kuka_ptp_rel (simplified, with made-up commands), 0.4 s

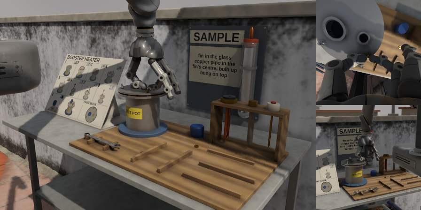R joints -38 43 -28 103 21 44 49, 607 154 186, 7 3 -100, 35 -94 0, 5, tips 0 -16 159, 30 99 175, 0 12 161, -30 98 174. Torso joints 906. Base. Camera -30 -565 385, 67 70 -26, 72 -69 0

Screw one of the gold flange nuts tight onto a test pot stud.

PTP_REL {A1 -9.06, A2 3.48, A3 -11.46, A4 1.58, A5 12.39, A6 2.66, A7 37.28}
GRIP(0.0)
SET_thumb({thumb_x 0.0, thumb_y 1.3, thumb_z -1.7})
SET_index({index_x 0.0, index_y -2.4, index_z 0.8})
SET_middle({middle_x 0.0, middle_y -1.9, middle_z -2.8})
SET_ring({ring_x 0.0, ring_y -1.9, ring_z 1.2})
